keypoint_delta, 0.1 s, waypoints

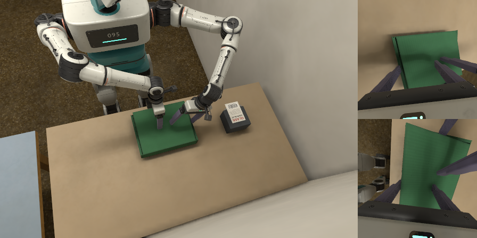R -9 1028 456, 3 99 -9, 29 -10 -95, 102. L 121 1019 438, -37 92 -12, -88 -39 -27, 117. Base. Camera 1959, 9 91 40, 100 -10 0

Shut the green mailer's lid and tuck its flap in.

R496509514500499498497502506 L504517501490491498495504498 B500500500
